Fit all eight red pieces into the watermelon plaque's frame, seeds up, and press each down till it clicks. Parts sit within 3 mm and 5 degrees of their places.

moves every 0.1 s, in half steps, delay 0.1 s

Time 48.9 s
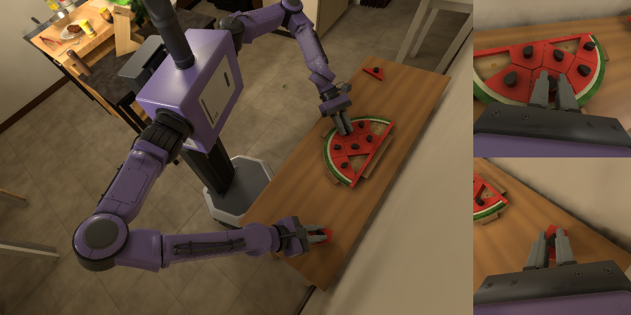C557 R524681288581556513516500401017e411603273 L561686374530553421406500465017e527637497

R523488519502554501500e550484501 L500496500503500502522
R519488521500554500500
R519488521500554500500 L500490503502502501500
R520492524500552500500 L510476517508506503500e496478512
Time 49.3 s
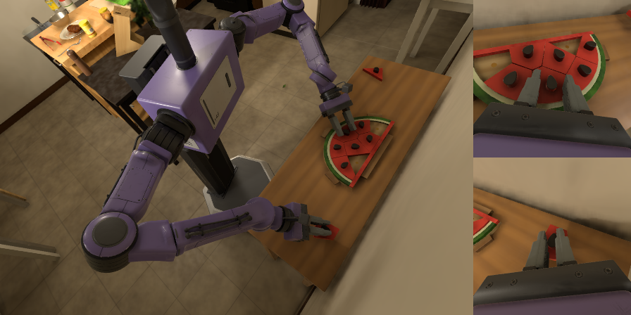C557 R528679291582557490487500401017e417601273 L561686374529555422406499465039e527636497

R520494524500552500500 L522460538512510504500
R519496525500552500500 L540454568517514504500
R516498526500554500500 L553456591518518506500
R516500526500554500500 L564464607518518506500
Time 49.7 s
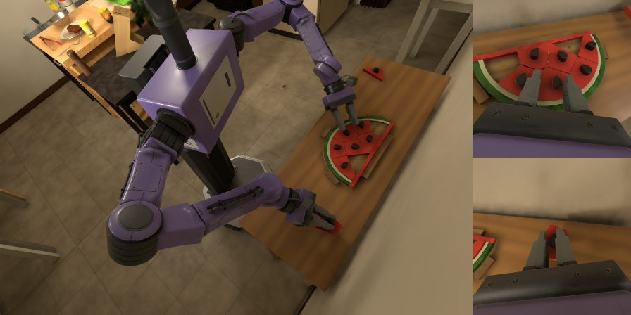C557 R531678294575557467460500408017e434596276 L564681379525560424405500468039e526631500

R516502526500554500500 L568472615517520507500
R516504526500552500500 L570480618517520504500
R513504526500552500500 L574486621517520504500
R512506528500552500500 L573492622518518503500
